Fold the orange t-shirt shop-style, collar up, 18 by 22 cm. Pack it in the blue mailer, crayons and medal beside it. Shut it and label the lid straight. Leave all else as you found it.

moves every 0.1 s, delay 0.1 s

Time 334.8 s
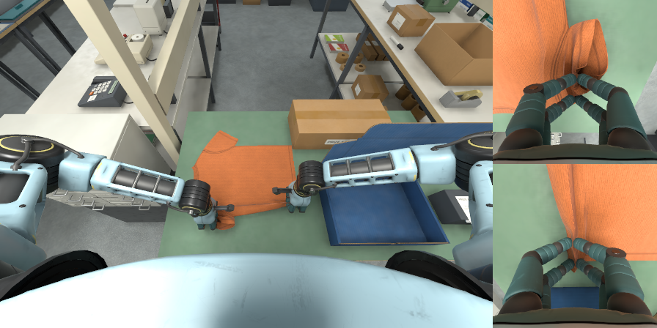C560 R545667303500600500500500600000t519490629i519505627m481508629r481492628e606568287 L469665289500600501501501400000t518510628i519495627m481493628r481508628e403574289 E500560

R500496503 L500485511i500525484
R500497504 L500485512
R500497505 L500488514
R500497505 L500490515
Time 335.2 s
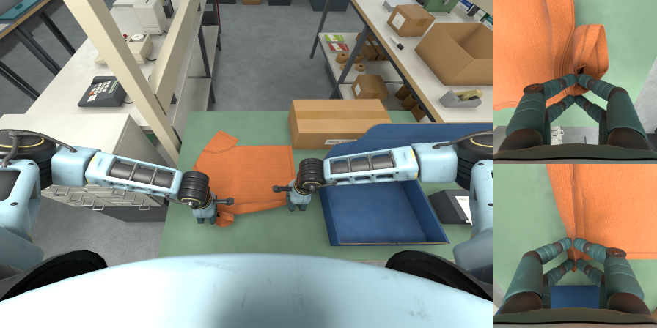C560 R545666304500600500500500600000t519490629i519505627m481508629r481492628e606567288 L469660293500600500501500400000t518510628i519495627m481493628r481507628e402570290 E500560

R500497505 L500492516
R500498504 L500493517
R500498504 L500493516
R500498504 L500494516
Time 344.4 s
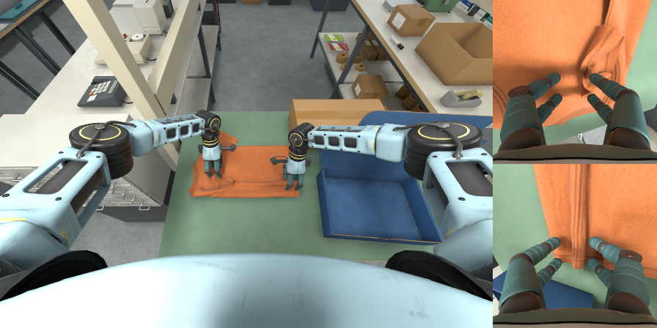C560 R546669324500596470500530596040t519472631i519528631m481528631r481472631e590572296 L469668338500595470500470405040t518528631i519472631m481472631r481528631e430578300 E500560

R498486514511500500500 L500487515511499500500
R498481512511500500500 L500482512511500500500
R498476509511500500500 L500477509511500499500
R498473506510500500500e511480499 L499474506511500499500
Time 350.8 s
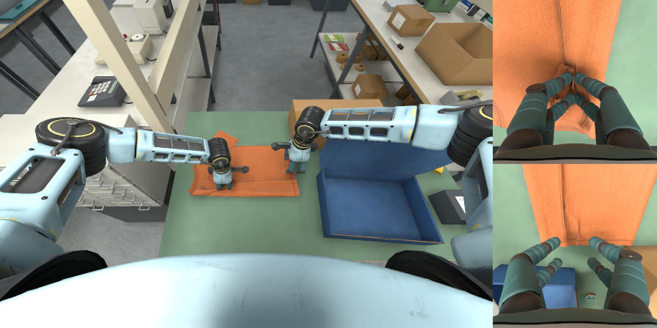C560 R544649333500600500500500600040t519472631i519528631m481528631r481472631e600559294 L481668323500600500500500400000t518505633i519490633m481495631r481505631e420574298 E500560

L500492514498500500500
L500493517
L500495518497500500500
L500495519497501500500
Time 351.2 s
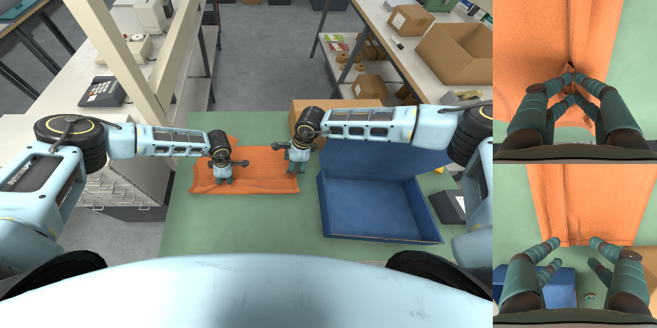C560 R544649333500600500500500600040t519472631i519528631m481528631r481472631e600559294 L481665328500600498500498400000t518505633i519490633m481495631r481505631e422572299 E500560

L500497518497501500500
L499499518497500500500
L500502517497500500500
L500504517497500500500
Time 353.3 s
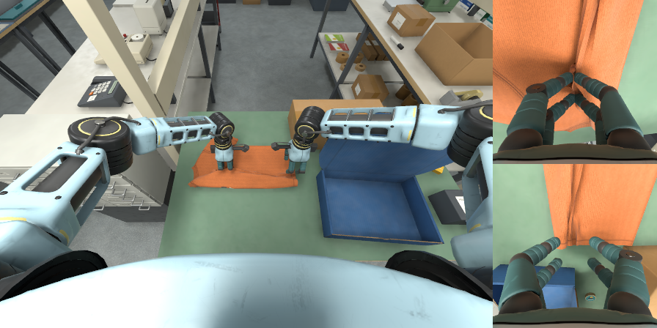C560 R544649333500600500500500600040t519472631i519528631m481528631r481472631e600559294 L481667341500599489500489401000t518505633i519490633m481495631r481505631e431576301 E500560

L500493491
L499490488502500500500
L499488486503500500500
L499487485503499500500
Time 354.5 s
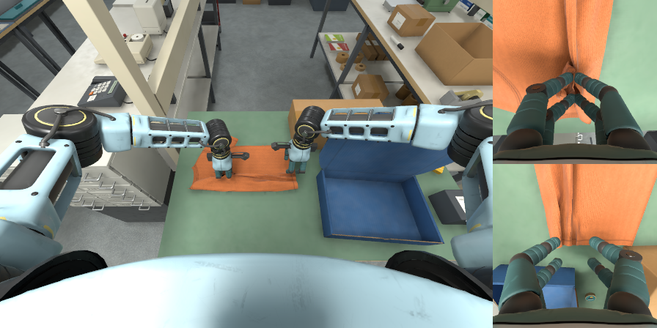C560 R544649333500600500500500600040t519472631i519528631m481528631r481472631e600559294 L481658327500600498501498400000t518505633i519490633m481495631r481505631e419568300 E500560

L500494476502500500500
L500497478
L500500478
L500503478
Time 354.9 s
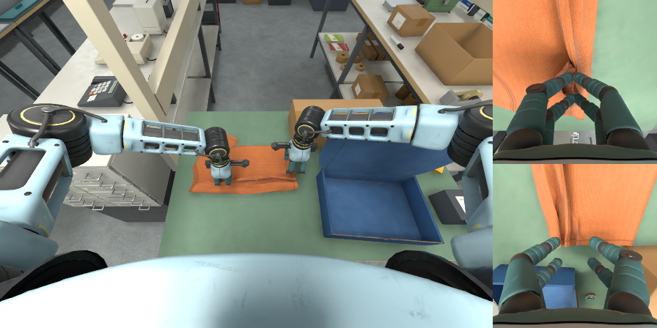C560 R544649333500600500500500600040t519472631i519528631m481528631r481472631e600559294 L481657320500600500500500400000t518505633i519490633m481495631r481505631e416567299 E500560

L499505479
L499505480
L499505481
L500505482
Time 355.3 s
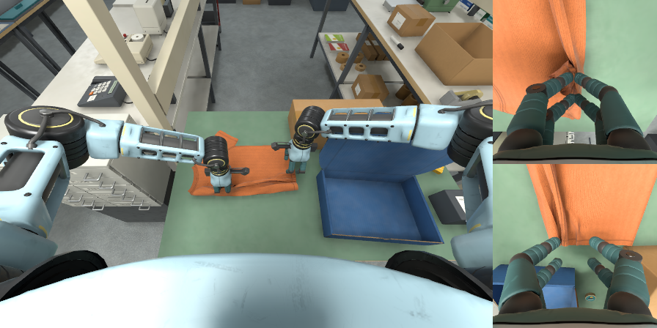C560 R544649333500600500500500600040t519472631i519528631m481528631r481472631e600559294 L481658314500600500501500400000t518505633i519490633m481495631r481505631e415568298 E500560

L500504484
L500503488
hold
hold
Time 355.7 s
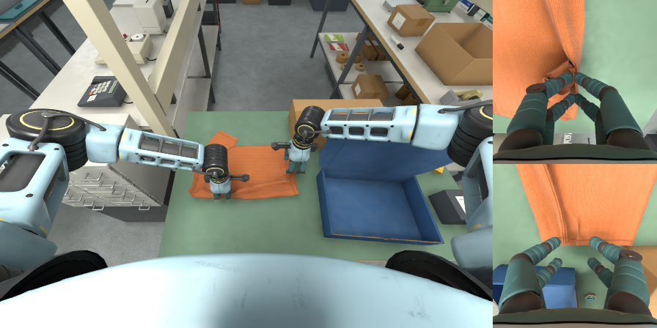C560 R544649333500600500500500600040t519472631i519528631m481528631r481472631e600559294 L481660310500600500500500400000t518505633i519490633m481495631r481505631e415569298 E500560

hold
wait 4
L499502494
L498505490
L497508486
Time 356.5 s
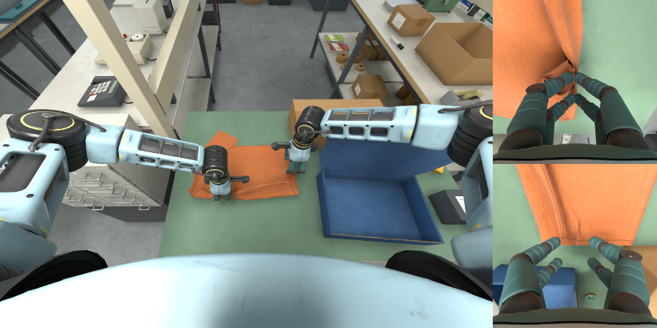C560 R544649333500600500500500600040t519472631i519528631m481528631r481472631e600559294 L481660309500600500501500400000t518505633i519490633m481495631r481505631e415569298 E500560

L497509484501501500500
L497510484
L497511485
L497512486
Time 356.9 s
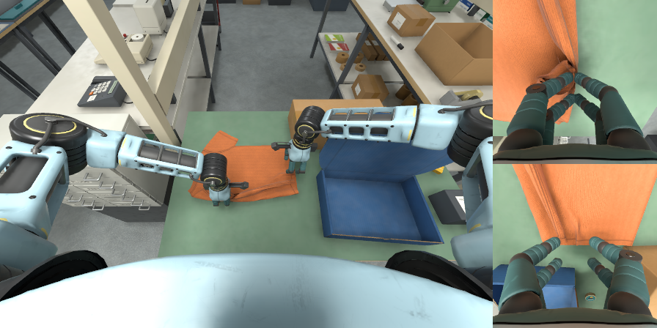C560 R544649333500600500500500600040t519472631i519528631m481528631r481472631e600559294 L480663304500600500500500400000t518505633i519490633m481495631r481505631e414571297 E500560

L498511487
L498508490
hold
hold
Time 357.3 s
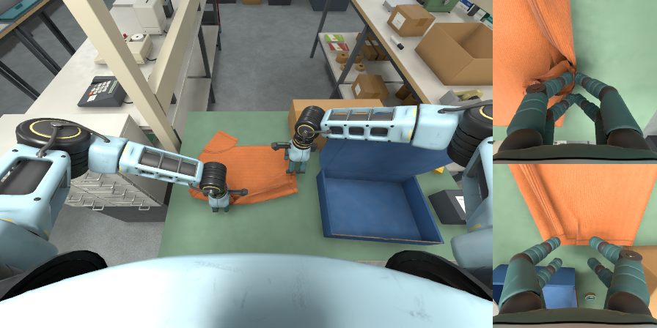C560 R544649333500600500500500600040t519472631i519528631m481528631r481472631e600559294 L479666301500600501500501400000t518505633i519490633m481495631r481505631e414573296 E500560

hold
L500500499
hold
L500499500
L500498503
L500496507500499499500
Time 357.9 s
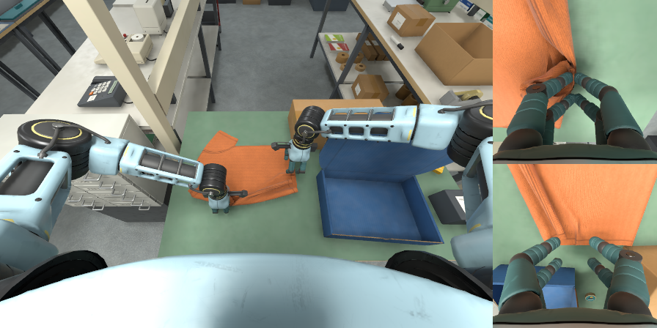C560 R544649333500600500500500600040t519472631i519528631m481528631r481472631e600559294 L479667301500600500500500400000t518505633i519490633m481495631r481505631e414573296 E500560

L500494511
L500493514
L501493516
L501495517499500500500
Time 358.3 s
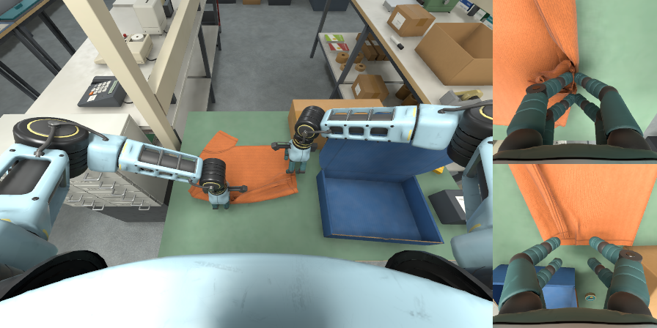C560 R544649333500600500500500600040t519472631i519528631m481528631r481472631e600559294 L480665304500600500500500400000t518505633i519490633m481495631r481505631e414572296 E500560

L501497518
L501499519
L502501520
L502502520
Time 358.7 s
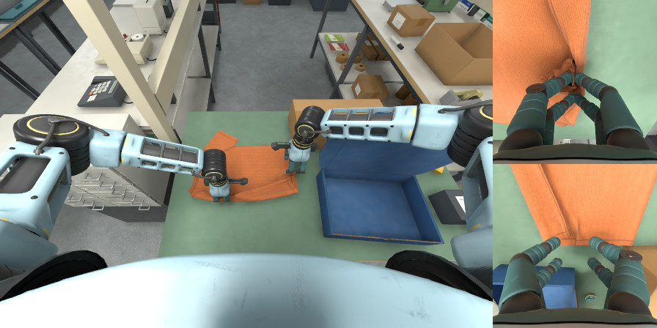C560 R544649333500600500500500600040t519472631i519528631m481528631r481472631e600559294 L480664310500600499501499400000t518505633i519490633m481495631r481505631e415571297 E500560

L502503519
L501505518
L501507516
L501508515
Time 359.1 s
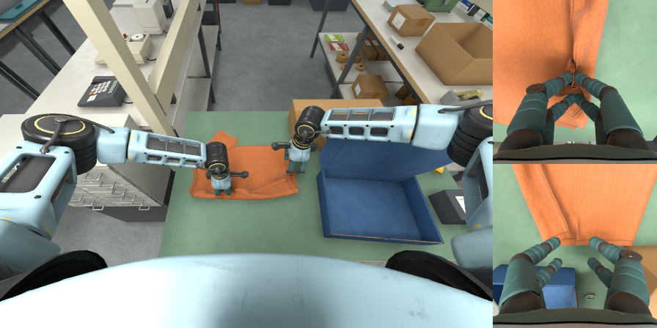C560 R544649333500600500500500600040t519472631i519528631m481528631r481472631e600559294 L481666317500600499500499400000t518505633i519490633m481495631r481505631e417571298 E500560

L501508513
L500508511
L500505508
L500503504
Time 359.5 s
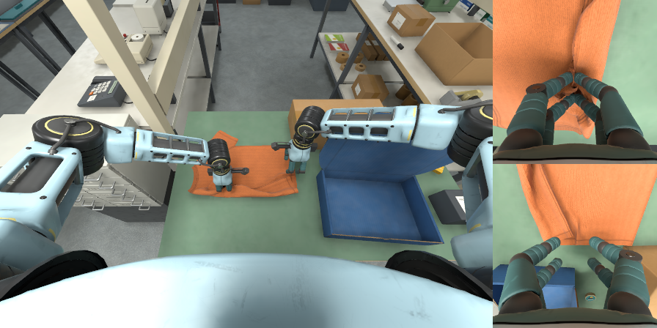C560 R544649333500600500500500600040t519472631i519528631m481528631r481472631e600559294 L481669321500600499500499400000t518505633i519490633m481495631r481505631e420573299 E500560

hold
hold
hold
R497505496t500505500i500495500m500495500r500505500
R495511493
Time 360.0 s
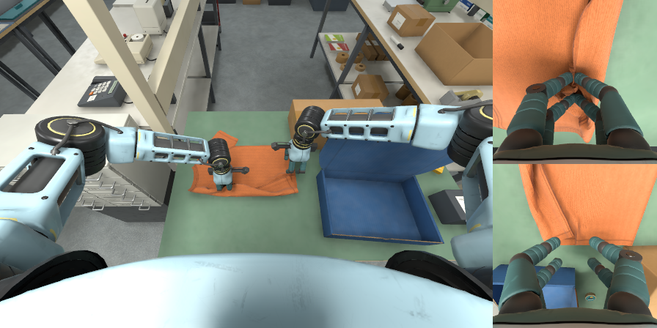C560 R544649333500600500500500600040t519472631i519528631m481528631r481472631e600559294 L481669322500600499500499400000t518505633i519490633m481495631r481505631e420573299 E500560

R493516490
R492519488t500503499i500495499m500495499r500505499
R492521487t500508498i500487497m500487497r500513497
R492523486t500502499i500496499m500496499r500504499
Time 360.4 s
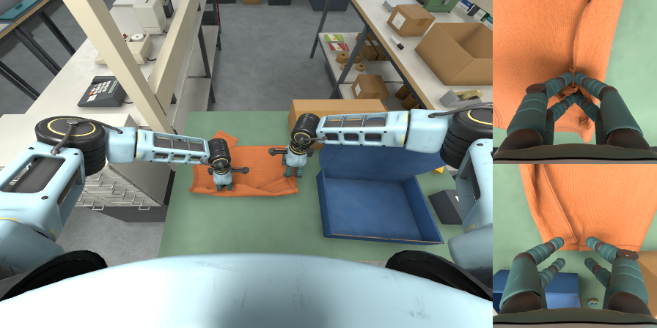C560 R542654331501600500500500600028t519478630i519522630m481522631r481477630e598561295 L481669322500600499500499400000t518505633i519490633m481495631r481505631e420573299 E500560

R492524487t500498501i500503501m500503501r500498501
R494525489
R496526491501500501500
R497525493
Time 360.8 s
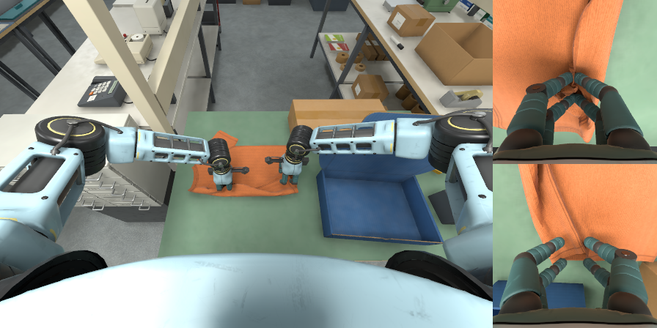C560 R540662327501600500500500600028t519478631i519522631m481522631r481479631e596565295 L481669322500600499500499400000t518505633i519490633m481495631r481505631e420573299 E500560

R498524493m500501500
R499521495
R499514496
hold
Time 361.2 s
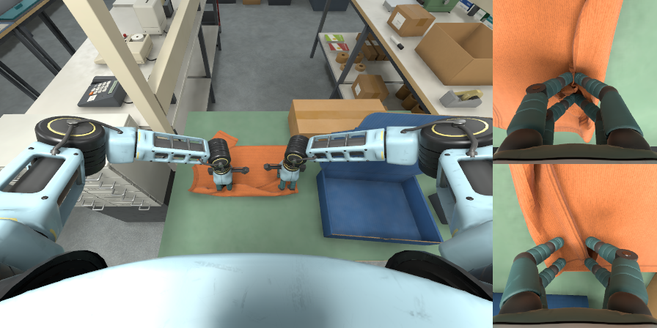C560 R539670325500600500500500600030t519477631i519523631m481523631r481478631e594569295 L481669322500600499500499400000t518505633i519490633m481495631r481505631e420573299 E500560

hold
hold
hold
Rr500499500
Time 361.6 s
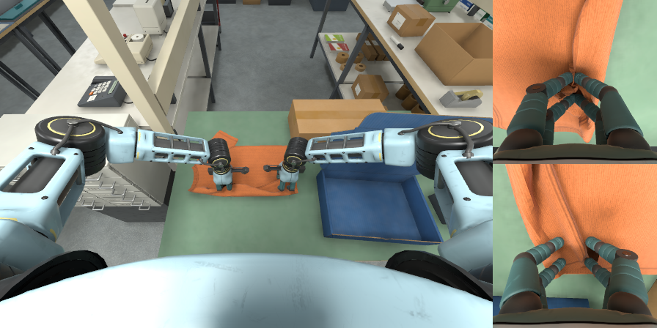C560 R539671325500600501500499600030t519477631i519523631m481523631r481477631e594570295 L481669322500600499500499400000t518505633i519490633m481495631r481505631e420573299 E500560

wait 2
R500500498t500505500i500495500m500495500r500505500
hold
R500500497
R500500497t500505500i500495500m500495500r500505500
R500501497t500505500i500495500m500495500r500505500
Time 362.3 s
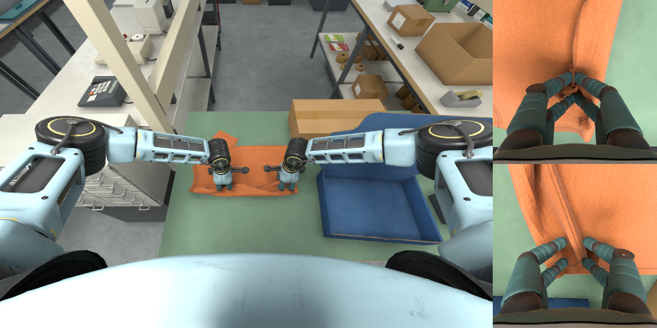C560 R539671325500600501500499600021t519482631i519519631m481519631r481481631e594570295 L481669322500600499500499400000t518505633i519490633m481495631r481505631e420573299 E500560

R500501497t500505500i500495500m500495500r500505500
R500501497t500505500i500495500m500495500r500505500
R500500497t500505500i500495500m500495500r500505500
R500500497499500500500t500505500i500495500m500494500r500505500
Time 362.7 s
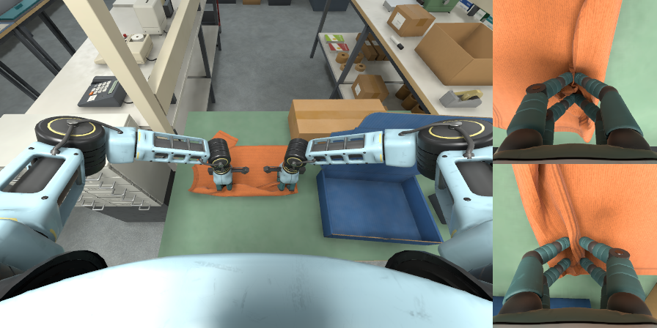C560 R539671324500600501500499600008t519488631i519512631m481515631r481487631e594570295 L481669322500600499500499400000t518505633i519490633m481495631r481505631e420573299 E500560

Rt500505500i500495500m500494500r500505500
R500501498t500505500i500495500m500494500r500506500
Rt500505500i500495500m500493499r500506500
Rt500506500i500494500m500492499r500506500
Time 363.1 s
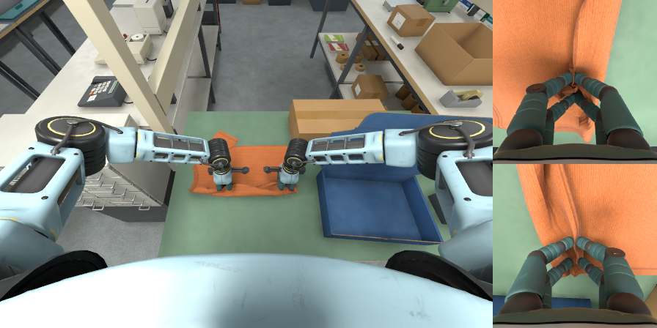C560 R539671324500600500500500600001t518492632i519509632m481512632r481491632e594570295 L481669322500600499500499400000t518505633i519490633m481495631r481505631e420573299 E500560

Rt500507499i500493499m500497498r500507499
Rt500502499i500497499r500508499
Rt500512494i500482492m500482492r500517492
Rt500521488i500470482m500469483r500528483
Rt500527483i500461472m500460474r500536473
Rr500535473
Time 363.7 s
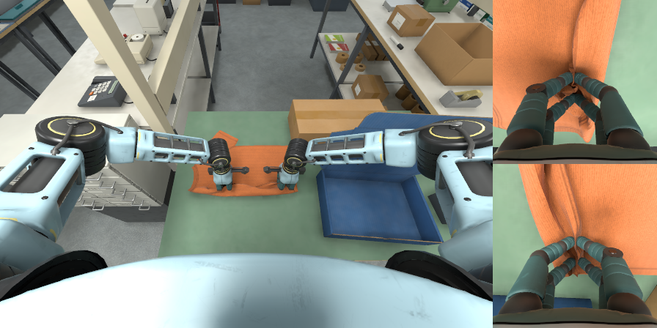C560 R539671324500600500500500600000t518493632i519509633m481512632r481494632e594570295 L481669322500600499500499400000t518505633i519490633m481495631r481505631e420573299 E500560

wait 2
R501498498
R501494497
R502491496500500499500
R502489496
R501489496
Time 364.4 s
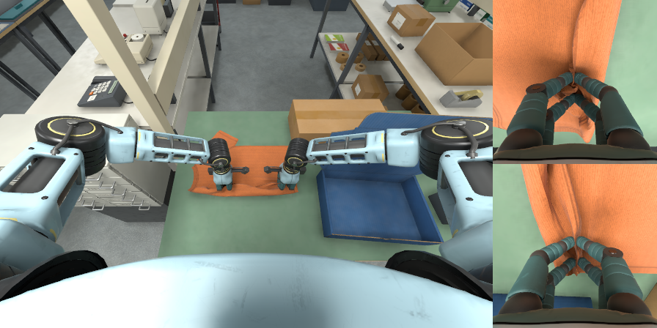C560 R540670323500600500500500600000t518493632i519509633m481511632r481494632e595570295 L481669322500600499500499400000t518505633i519490633m481495631r481505631e420573299 E500560

R501489497
R500492497
hold
hold
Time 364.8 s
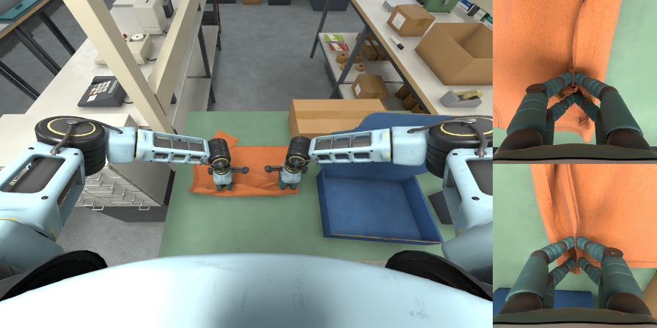C560 R540666322500600500500500600000t518493632i519509633m481511632r481494632e596568294 L481669322500600499500499400000t518505633i519490633m481495631r481505631e420573299 E500560

R500499499
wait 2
R500499499
R501498498 L499498498
R501495495 L499494496
R502493493 L499490493501500500500
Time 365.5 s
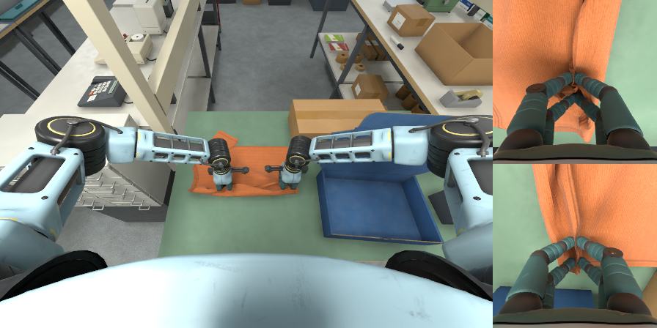C560 R540666322501600500500500600000t518493632i519509633m481511632r481494632e597567294 L481669322500600499500499400000t518505633i519490633m481495631r481505631e420573299 E500560

R503491491 L499487491
R503490490500500501500 L499486489
R504489489 L499485488
R504490488 L498486486
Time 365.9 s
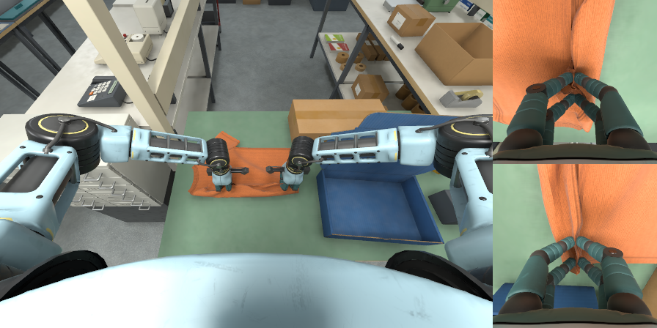C560 R541663319500600500500500600000t518493632i519509633m481511632r481494632e600566293 L481665319501600500500500400000t518505633i519490633m481495631r481505631e417571298 E500560

R504492486 L499488484
R504495484500500500500 L499492481e495493500
R503497483e506497496 L499494480
R503498483e505496497 L499496480
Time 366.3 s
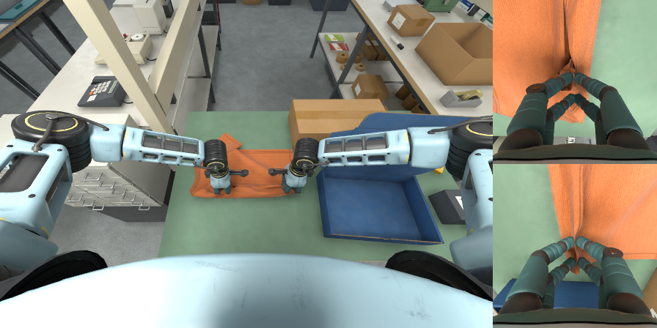C560 R542661315499600500500500600000t518493632i519509633m481511632r481494632e603564291 L480661314501600500500500400000t518505633i519490633m481495631r481505631e415568298 E500560

R502498484 L499496480
R502499485 L499497481
R502499486 L498497483
R502499489 L499498486
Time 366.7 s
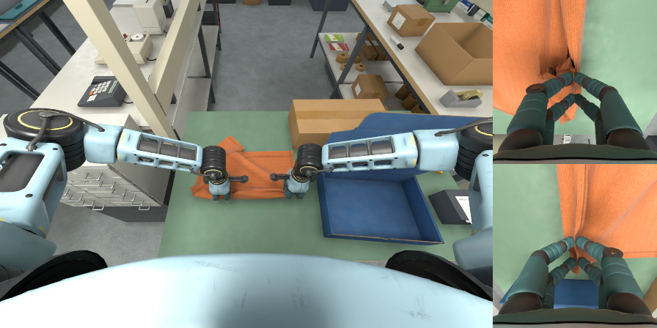C560 R543660311500600500500500600000t518493632i519509633m481511632r481494632e604563290 L480660309501600500500500400000t518505633i519490633m481495631r481505631e414568298 E500560

hold
hold
hold
hold
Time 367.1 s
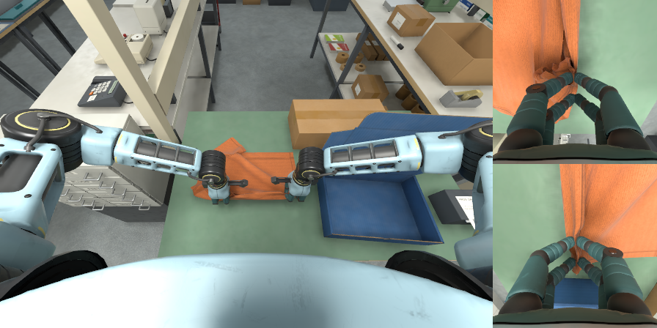C560 R544660309499600500500500600000t518493632i519509633m481511632r481494632e605563289 L480660306500600500500500400000t518505633i519490633m481495631r481505631e413568297 E500560

hold
R500502495 L499501495
R501504492 L499503490
R501507489 L499505486
R501508488 L499506484
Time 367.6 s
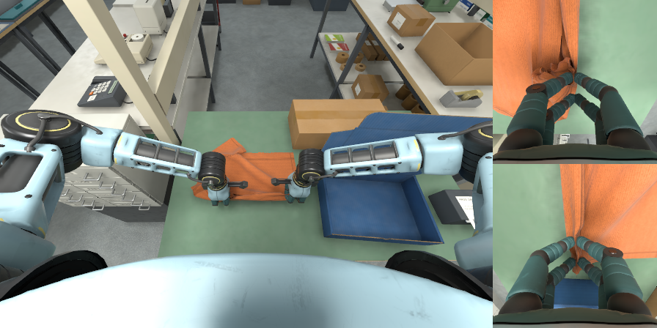C560 R544661307500600500500500600000t518493632i519509633m481511632r481494632e605564289 L480661304500600500500500400000t518505633i519491633m481495631r481505631e413568297 E500560

R502509487 L499507483
R502509486 L499508482500500501500
R502510486 L499510482
R501510486500500499500 L499512483
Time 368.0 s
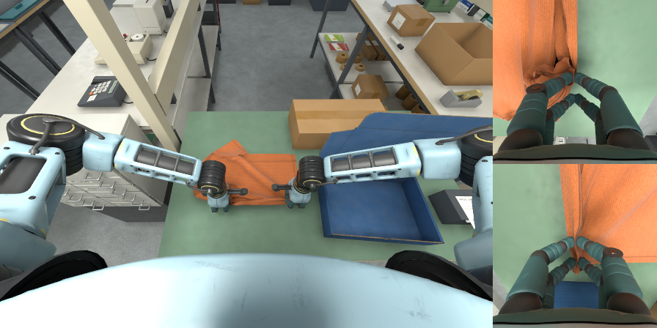C560 R544664303500600500500500600000t518493632i519509633m481511632r481494632e606566288 L480663299500600500500500400000t518505633i519491633m481495631r481505631e413571297 E500560

R501511488 L499512484
R501511488 L499512486
R501510489 L499512487
R501509490 L499511489
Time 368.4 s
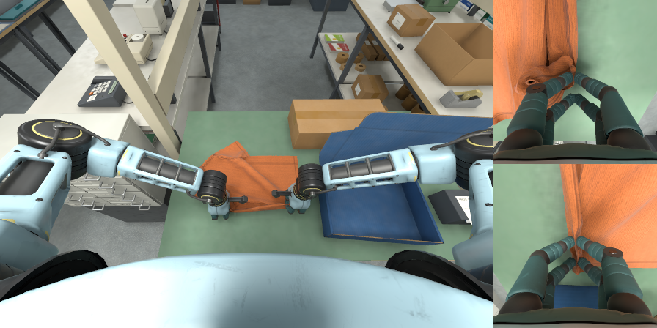C560 R545668300500600500500500600000t518493632i519509633m481511632r481494632e605568288 L479667294499600500500500400000t518505632i519491632m481495631r481505631e414574296 E500560

L500507492
hold
R500501497 L500501497
hold
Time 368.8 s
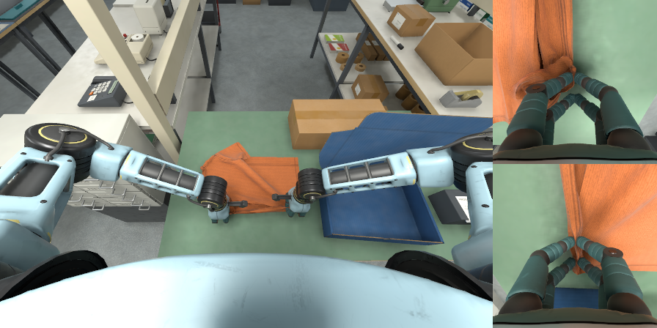C560 R545669298500600500500500600000t518493632i519509633m481511632r481494632e605569287 L479669293500600500500500400000t518505632i519491632m481495631r481505631e414575296 E500560

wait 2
Ri500462473r500534474 Lt500473483i500538474m500533475r500466475
R500500498t500517489i500473482m500472483r500523483 L500499498t500483489i500527483m500523484r500477484
Rt500497496i500497494m500495495r500500495 Lt500504497i500503495m500499496r500501496
R500499497t500482499i500515498m500513499r500482499 L500499497t500515499i500485499m500481500r500519500
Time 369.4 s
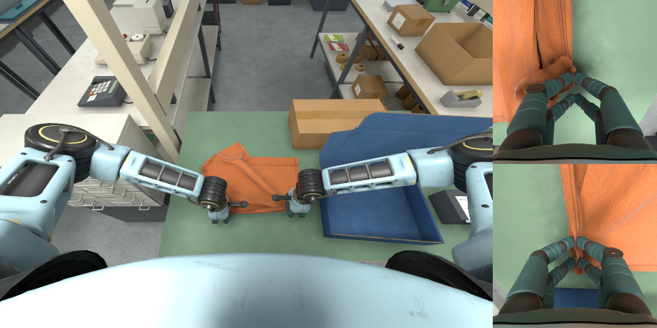C560 R545670298500600500500500600000t518493631i519509631m481511631r481493631e605569287 L479669292500600500500500400000t518506632i519491632m481495631r481506631e414575296 E500560

R500499497t500480500i500519500m500517500r500480500 L500499497t500521499i500481499m500479500r500521500
R500498497t500482501i500520501m500519500r500479500 L500499497t500519500i500481500
R500499497t500493500i500510500m500509500r500490500 L499499497t500509500i500491500
R500499497t500499500i500503500m500503500r500497500 L499499497m500496500
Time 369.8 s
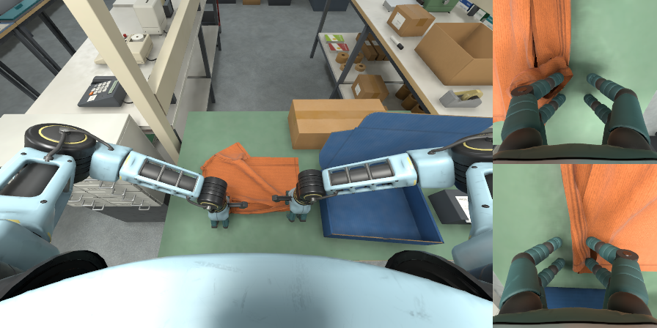C560 R545669297500600500500500600036t518473631i519525631m481526631r481474631e605569287 L479669292500600500500500400035t518526631i519475631m481476631r481524631e414575296 E500560

R500499497m500499500 L499498497r500501500
R500499497 L500498497500500499500
R500499497500500501500r500501500 L500498497
R500499497 L500499496
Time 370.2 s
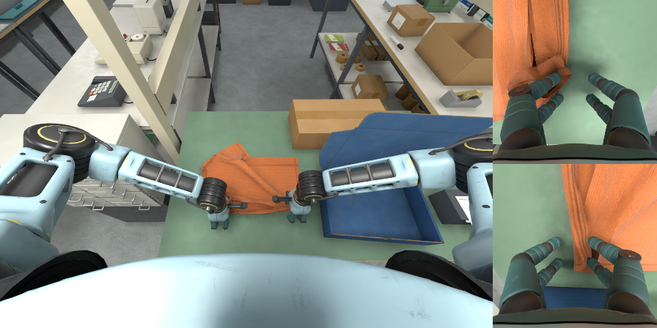C560 R545669297500600500500500600037t518474631i519527631m481527631r481473631e606569287 L479669291500600500500500400037t518526631i519473631m481474631r481526631e414575296 E500560

R500499497
R500499497 L500499497
hold
R500499498
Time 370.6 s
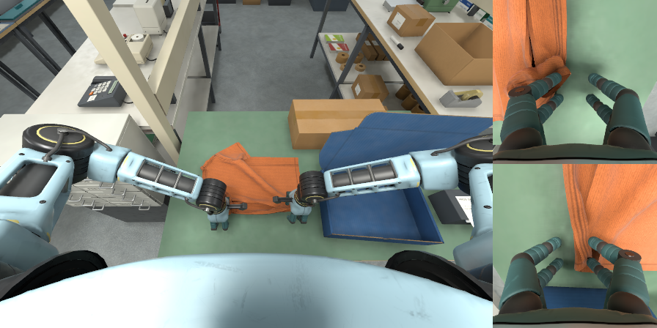C560 R545669296499600500500500600037t518474631i519527631m481527631r481473631e606569286 L479668290500600500500500400037t518526631i519473631m481474631r481526631e414575295 E500560

hold
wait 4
R499492499 L499492499
R499484499 L499483499
R499476499 L499474499
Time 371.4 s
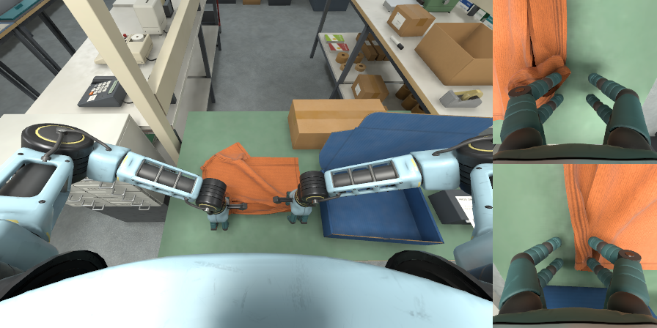C560 R545668296499600500500500600037t518474631i519527631m481527631r481473631e607569286 L479667290500600500500500400037t518526631i519473631m481474631r481526631e413575295 E500560

R499471499500501499500 L499469498
R499468500 L494467499
R499467499 L488468500
R498467499 L482469500
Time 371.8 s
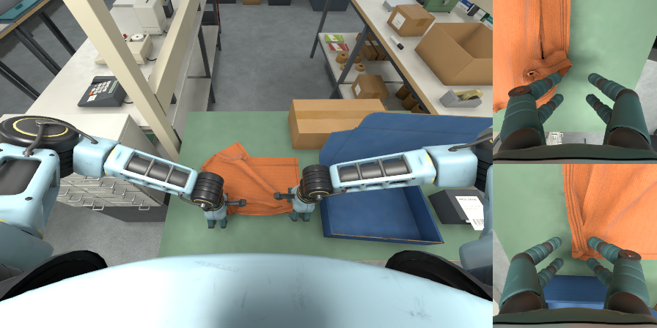C560 R545657296500600500500500600037t518474631i519527631m481527631r481473631e610564285 L478656290501600500500500400037t518526631i519473631m481474631r481526631e409568295 E500560

R498468499 L480471501
R498470500 L481473501
R498474500e503486499 L483476500
R499481500 L489484500500501501500
